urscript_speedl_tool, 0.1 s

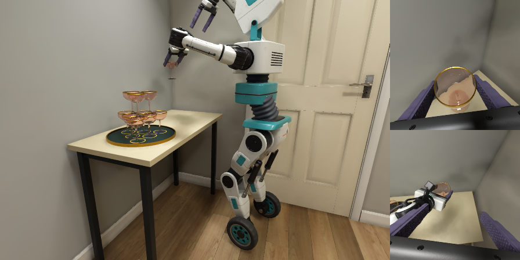R 24 -270 1528, -49 80 33, 60 4 80, 128. L -175 -40 1578, -48 64 61, 79 0 62, 88. Base. Camera 1114, 0 28 96, 100 0 0

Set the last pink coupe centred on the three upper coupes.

speedl(in_tool([0.000, 0.000, 0.000, 0.00, 0.00, 0.00]), a=5) # right
rq_move(0) # right
speedl(in_tool([-0.082, -0.208, -0.101, 0.19, -0.03, -0.04]), a=5) # left
rq_move(89) # left
set_base([0.000, 0.000, 0.00])
